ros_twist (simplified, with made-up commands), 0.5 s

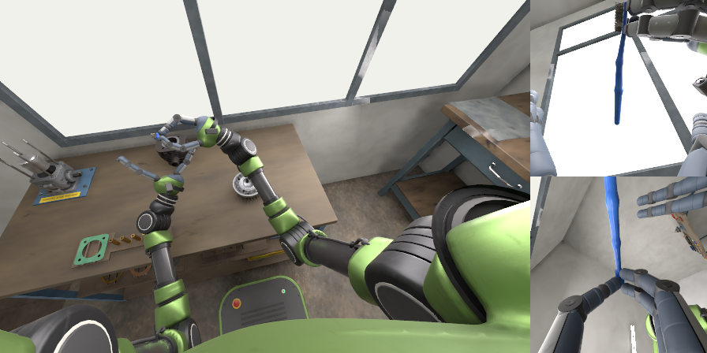R 528 166 364, -25 91 32, -68 7 -73, 0, tips 0 -5 142, 12 10 146, -12 10 146. L 571 220 274, 67 0 74, 29 -92 -26, 126, tips 0 103 127, 12 -102 129, -12 -101 130. Base. Camera 103 -15 709, 56 -12 -82, -22 -98 0

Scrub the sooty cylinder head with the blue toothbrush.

right_twist: {linear: {x: 0.015, y: -0.081, z: -0.107}, angular: {x: -0.71, y: -0.29, z: -0.10}}
right_gripper: {position: 0.000}
right_thumb: {thumb_x: 0.000, thumb_y: 0.000, thumb_z: 0.000}
right_index: {index_x: 0.000, index_y: 0.000, index_z: 0.000}
right_middle: {middle_x: 0.000, middle_y: 0.000, middle_z: 0.000}
left_twist: {linear: {x: -0.051, y: -0.123, z: -0.100}, angular: {x: -0.09, y: 0.57, z: -0.29}}
left_gripper: {position: 0.126}
left_thumb: {thumb_x: 0.000, thumb_y: -0.021, thumb_z: 0.016}
left_index: {index_x: 0.000, index_y: 0.020, index_z: 0.012}
left_middle: {middle_x: 0.000, middle_y: 0.021, middle_z: 0.013}
cmd_vel: {linear: {x: 0.000, y: 0.000}, angular: {z: 0.000}}
